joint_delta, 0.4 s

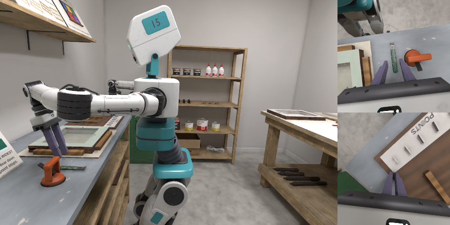R joints 88 77 -87 65 -91 91 -145, 432 -620 23, 0 0 -100, 73 69 0, 9. L joints 98 53 -94 97 -72 104 -131, 403 281 70, -29 -1 -96, -5 100 0, 42. Torso joints 332. Base. Camera -1 1031 412, -2 -98 -21, -100 1 4

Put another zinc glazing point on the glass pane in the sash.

R514497508495494521498499 B500500500
